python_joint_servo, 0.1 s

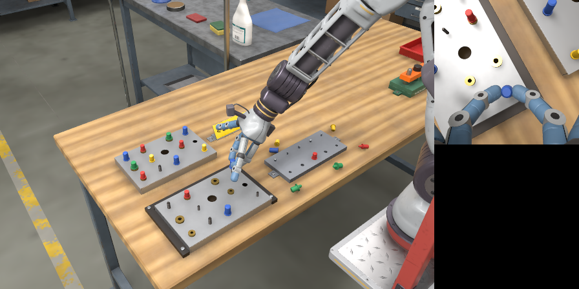R joints -24 13 133 75 22 -18, 699 277 89, 25 50 -83, 90 -45 0, 126, tips 18 -104 128, 18 105 127, -18 13 147, -18 -14 148. Torso joints 383. Camera 73 761 757, 64 -46 -62, -59 -80 -2
arm.servo_j([-0.411, 0.227, 2.329, 1.306, 0.386, -0.320])
arm.gripper.move(0.126)
arm.move_thumb(0.018, -0.104, 0.128)
arm.move_index(0.018, 0.105, 0.127)
arm.move_middle(-0.018, 0.013, 0.147)
arm.move_ring(-0.018, -0.014, 0.148)
torso.move(0.383)

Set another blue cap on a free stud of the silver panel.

arm.servo_j([-0.408, 0.228, 2.330, 1.317, 0.388, -0.334])
arm.move_index(0.018, 0.106, 0.126)
arm.move_middle(-0.018, 0.008, 0.146)
arm.move_ring(-0.018, -0.008, 0.146)
